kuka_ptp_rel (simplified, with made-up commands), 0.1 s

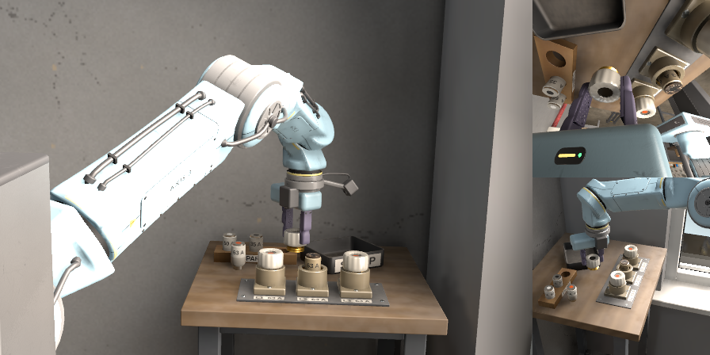R joints 40 58 29 56 -50 85 -165, 653 -317 78, 0 -1 -100, -81 -58 1, 41. Torso joints 521. Camera -555 -280 414, 98 3 -19, 3 -100 2

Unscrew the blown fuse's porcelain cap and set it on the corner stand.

PTP_REL {A1 -0.16, A2 1.06, A3 -0.16, A4 0.20, A5 0.12, A6 -1.45, A7 0.85}
GRIP(31.9)
